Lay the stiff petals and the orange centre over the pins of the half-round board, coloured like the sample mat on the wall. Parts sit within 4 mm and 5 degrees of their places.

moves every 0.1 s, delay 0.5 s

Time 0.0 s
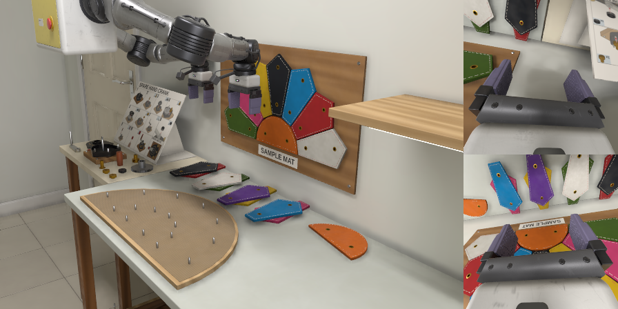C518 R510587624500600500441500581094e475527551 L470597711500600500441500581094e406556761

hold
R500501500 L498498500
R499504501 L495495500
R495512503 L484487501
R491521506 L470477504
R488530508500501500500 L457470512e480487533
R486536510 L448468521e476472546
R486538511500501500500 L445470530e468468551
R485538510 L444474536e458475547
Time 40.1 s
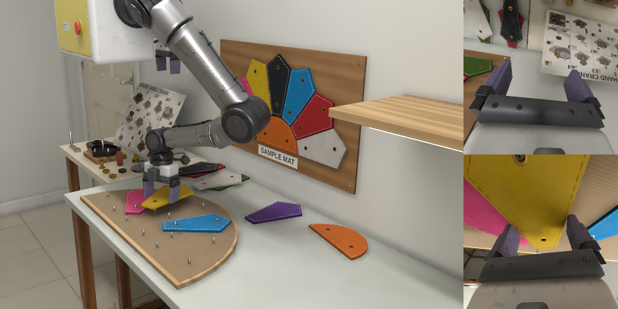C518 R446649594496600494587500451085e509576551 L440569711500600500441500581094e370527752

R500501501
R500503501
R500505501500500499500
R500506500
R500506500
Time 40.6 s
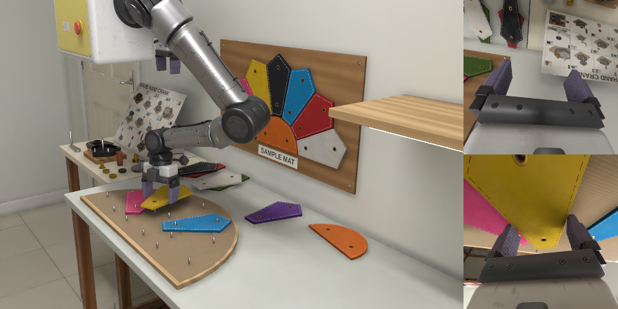C518 R445649593496600493588500452085e509576551 L440569711500600500441500581094e370527752

R500506500
R500506500
R500506500
R500505500
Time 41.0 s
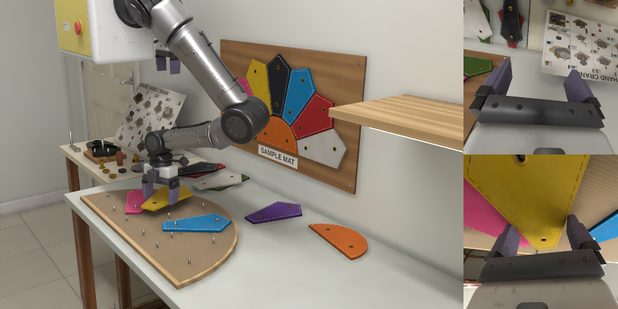C518 R445651594497600493588500452085e509577552 L440569711500600500441500581094e370527752

R500504500
hold
hold
hold
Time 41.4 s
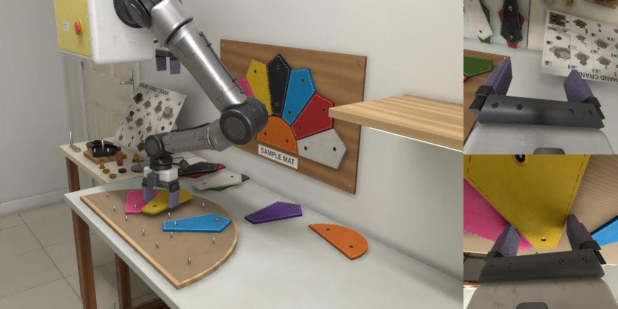C518 R445654594497600493588500452085e508577552 L440569711500600500441500581094e370527752

R500500500500500500510
hold
hold
hold
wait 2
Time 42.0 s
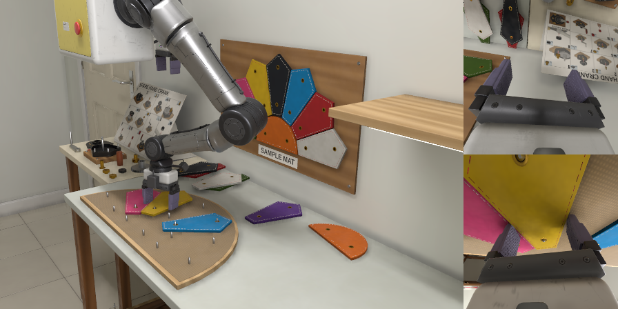C518 R445655594497600493588500452085e508577552 L440569711500600500441500581094e370527752

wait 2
R500498500
R501495501
R503488504500501500500
R507483510501503500500
R516482524501506499500
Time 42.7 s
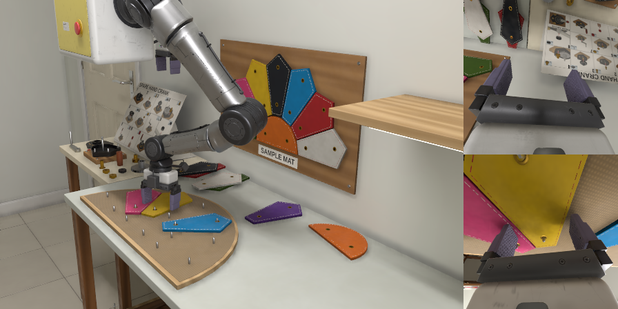C518 R445655594497600493588500452094e507577552 L440569711500600500441500581094e370527752

R526484539501509499500
R535490553501512498500
R540495559502514498500
R542499562502514498500
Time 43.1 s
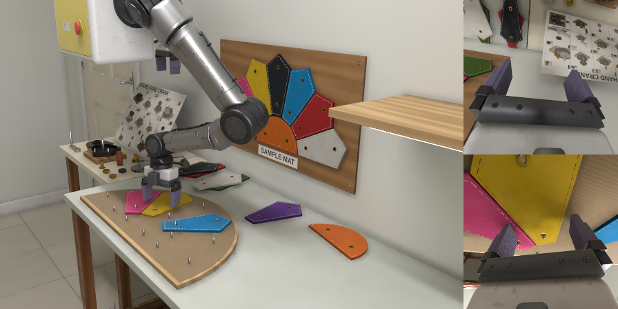C518 R447651595497600494587500450094e509576552 L440569711500600500441500581094e370527752

R542501562502514499500
R540505560502514499500
R536509554502513499500
R528511543502510499500
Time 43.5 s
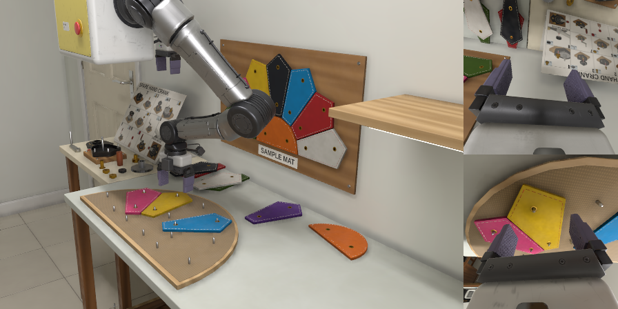C518 R460646615498600496578499437094e514573561 L440569711500600500441500581094e370527752

R521509531502507499500
R512506518501504499500
R506504508
R502502503
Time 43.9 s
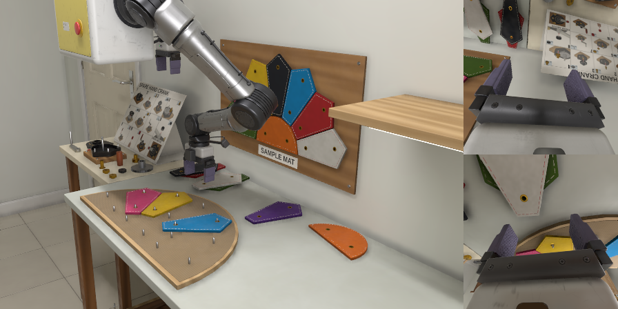C518 R476648640499600499564500423094e515572574 L440569711500600500441500581094e370527752

hold
hold
R500500499500501500500
hold
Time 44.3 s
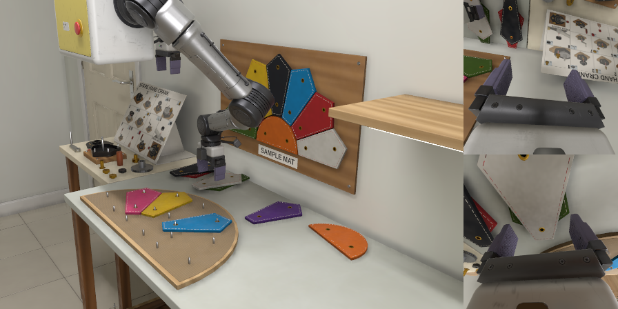C518 R482651649500600500558500419094e514573580 L440569711500600500441500581094e370527752

hold
hold
R499504500
R498508500
R498514500
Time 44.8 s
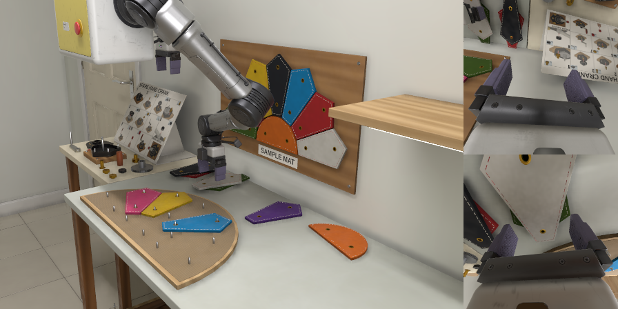C518 R483651649500600500558500418094e513573580 L440569711500600500441500581094e370527752

R499517500501500499500
R500514500
R500509501500500500500
hold
hold
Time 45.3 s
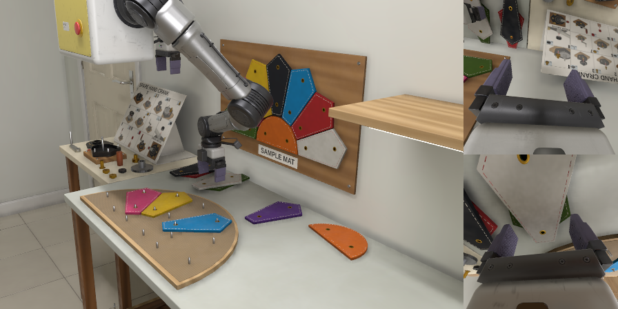C518 R482653649500600500558500418094e512574581 L440569711500600500441500581094e370527752

hold
hold
R500500500500500500478
hold
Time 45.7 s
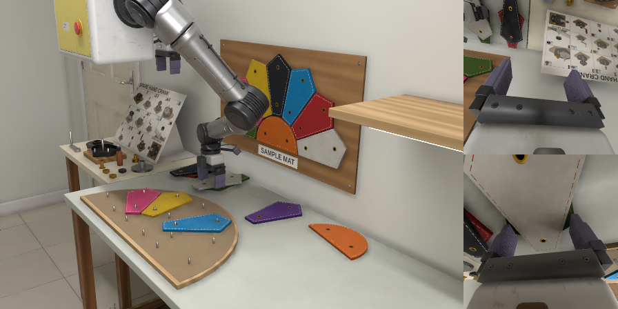C518 R482658649500600500558500418094e510575582 L440569711500600500441500581094e370527752

hold
hold
hold
hold
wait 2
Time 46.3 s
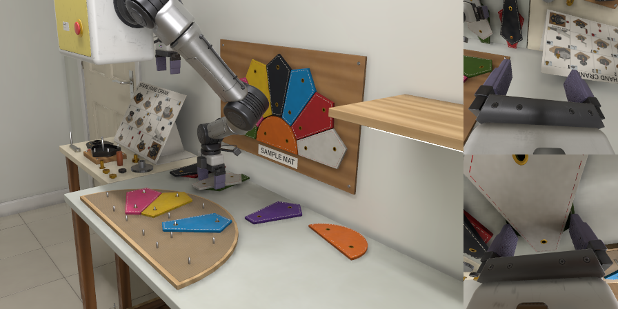C518 R482658649500600500558500418093e510575582 L440569711500600500441500581094e370527752

R500497500
R500493499
R500484495500502500500
R498476489500504500500
R495474473500508500500
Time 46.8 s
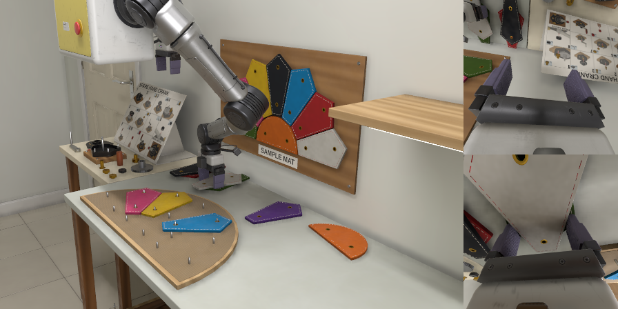C518 R482658649500600500558500418084e510575582 L440569711500600500441500581094e370527752

R491477455500514500500
R488486439500519500500
R486494431500521500500
R485499427500522500500
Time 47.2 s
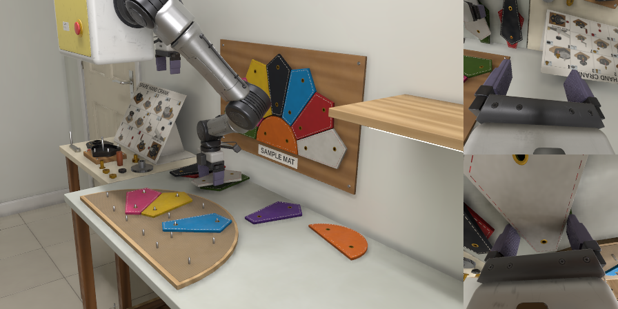C518 R482654648500600500556500417084e512574580 L440569711500600500441500581094e370527752

R484500427500523500500
R485501428500523500500
R485501429500522500500
R486500428500522500500
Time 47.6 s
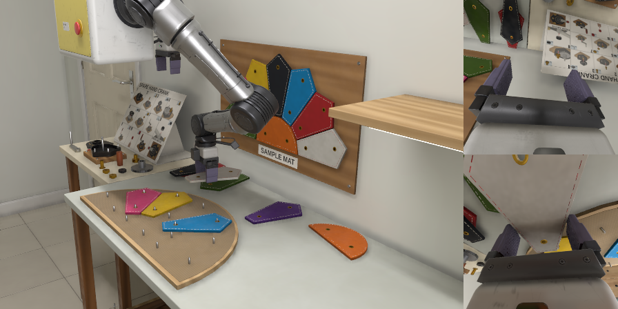C518 R477646625501600501534501406084e515572557 L440569711500600500441500581094e370527752

R485500428500523501500
R485501428500523501500
R486501429500522500500
R486501429500522500500
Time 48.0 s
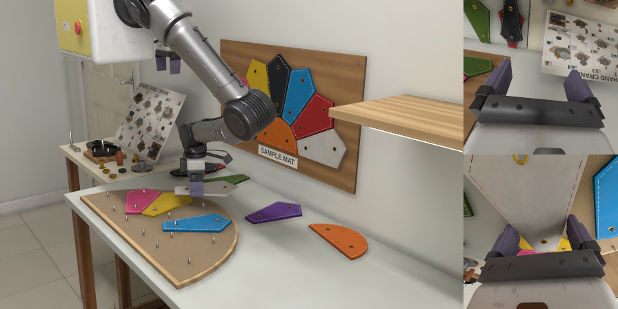C518 R471646595501600501502501400084e509567530 L440569711500600500441500581094e370527752

R486502429500522500500
R486506433500521500500
R487509438499519500500
R490511451499516500500
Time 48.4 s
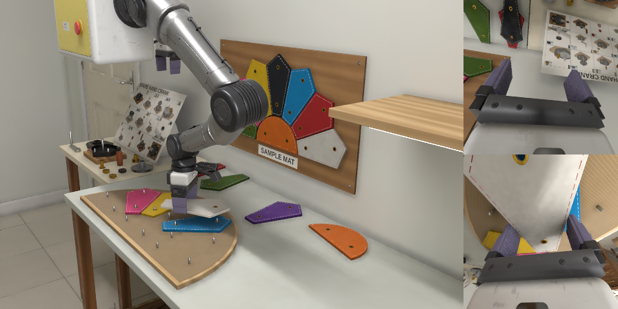C518 R465646565501600501470501405084e503555507 L440569711500600500441500581094e370527752

R493510464500512500500
R496507479500507500500
R498504490500503500500
hold
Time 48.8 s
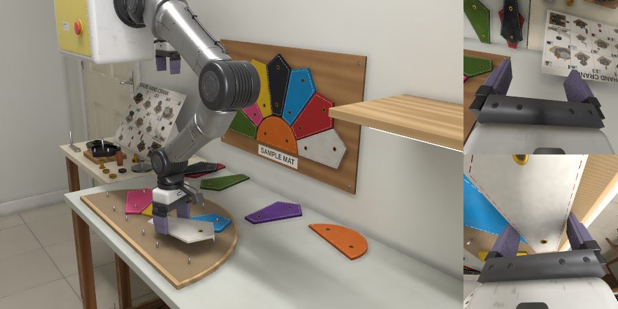C518 R460648540501600501446501416084e499545497 L440569711500600500441500581094e370527752

R500500500
hold
hold
hold
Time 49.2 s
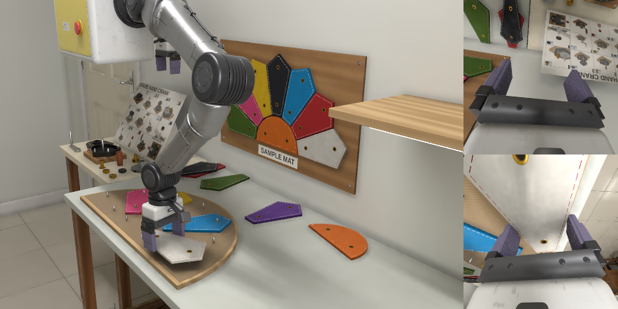C518 R457651527501600501434501425084e496541493 L440569711500600500441500581094e370527752

R500502500
R500503499499501501500
R500505500
R500506500
R500506500
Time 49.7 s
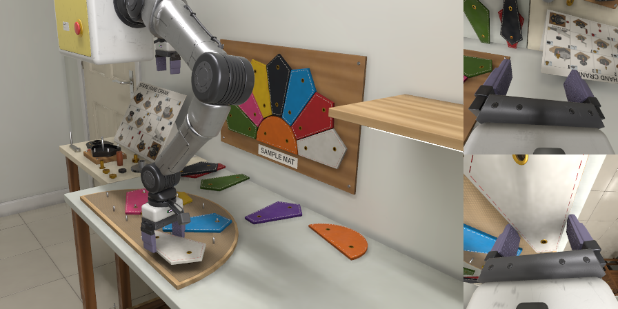C518 R457651526501600501434501425084e495541493 L440569711500600500441500581094e370527752

R500506500
R500506500
R500507500
R500505500
